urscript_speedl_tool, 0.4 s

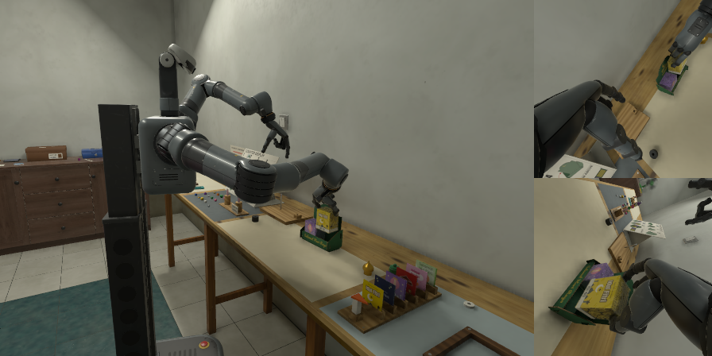R 238 366 1128, 42 85 30, -50 -6 86, 39, tips 17 10 121, 27 87 122, 6 45 63, -14 43 57. L 39 181 1346, -21 98 -3, -97 -21 -15, 60, tips 17 6 124, 28 -98 125, 6 -44 74, -13 -40 66. Base. Camera 518, 0 21 98, 100 -2 0

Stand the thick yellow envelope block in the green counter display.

speedl(in_tool([0.021, 0.001, 0.079, 0.01, 0.00, 0.01]), a=5) # right
rq_move(191) # right
set_thumb([0.000, 0.000, 0.000]) # right
set_index([0.000, 0.000, 0.000]) # right
set_middle([0.000, 0.000, 0.000]) # right
set_ring([0.000, 0.000, 0.000]) # right
speedl(in_tool([0.000, 0.000, 0.000, 0.00, 0.00, 0.00]), a=5) # left
rq_move(94) # left
set_thumb([0.000, 0.000, 0.000]) # left
set_index([0.000, 0.000, 0.000]) # left
set_middle([0.000, 0.000, 0.000]) # left
set_ring([0.000, 0.000, 0.000]) # left
set_base([0.000, 0.000, 0.000])
